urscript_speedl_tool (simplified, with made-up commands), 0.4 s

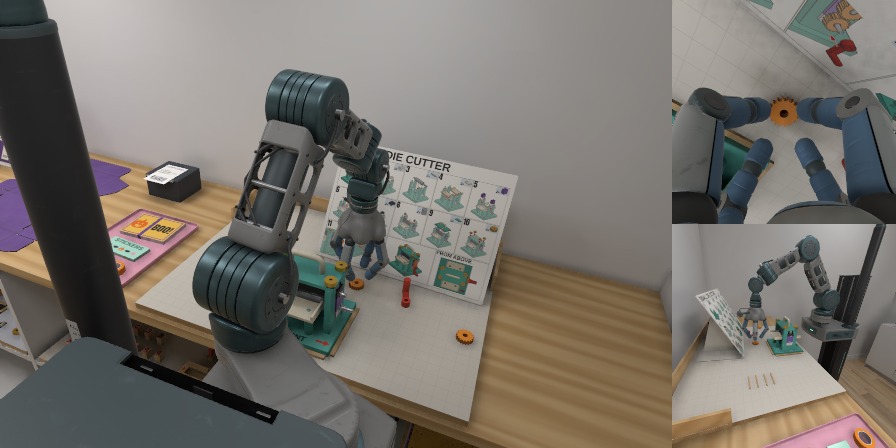R 79 642 858, 0 100 0, 84 0 -54, 40, tips 0 -30 157, 29 0 158, 0 29 158, -29 0 157. Base. Camera 711, 2 52 85, 100 -5 0

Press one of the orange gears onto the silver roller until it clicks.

speedl(in_tool([-0.001, 0.002, 0.048, 0.00, 0.00, 0.00]), a=5)
rq_move(192)
set_thumb([0.000, 0.000, 0.000])
set_index([0.000, 0.000, 0.000])
set_middle([0.000, 0.000, 0.000])
set_ring([0.000, 0.000, 0.000])
set_base([0.000, 0.000, 0.000])
